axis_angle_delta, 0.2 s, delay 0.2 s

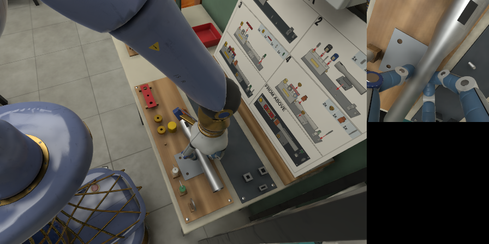R 461 -186 37, 0 0 -100, 98 -19 0, 13, tips 0 -29 146, 7 5 144, -4 5 146. Base. Camera 278 -332 593, 29 40 -87, 82 -57 2

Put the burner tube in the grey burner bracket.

position: 1.3 -0.3 1.9; rotation: 0.38 0.92 -0.02 0.7; gripper: 1.5; thumb: 0.0 2.4 -1.1; index: -2.4 -1.4 -1.9; middle: 2.5 -1.7 -2.2
